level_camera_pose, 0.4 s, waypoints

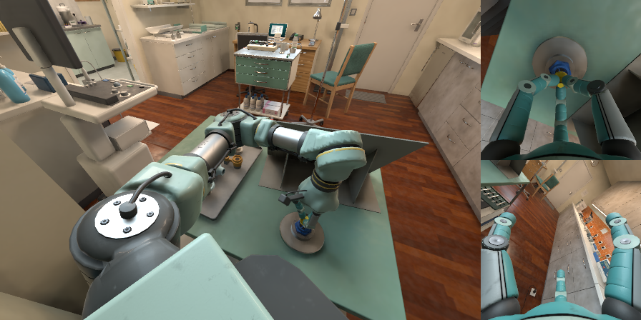R 529 313 -291, 41 7 91, 86 -37 -36, 142, tips 0 -82 147, 71 41 147, -71 41 147. L 183 459 269, -1 100 1, -70 -1 71, 6, tips 0 11 146, 10 -5 146, -10 -6 146. Base. Head 50 42. Camera 547, 0 67 74, 100 0 0
R632578177541507591586463464142t500500500i500500500m500500500 L546615317499600501430499571006t500500500i500500500m500500500 B500500500 E500500

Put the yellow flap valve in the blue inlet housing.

L546621317499600501430498571000t500490495i487507492m513507492 B500501500
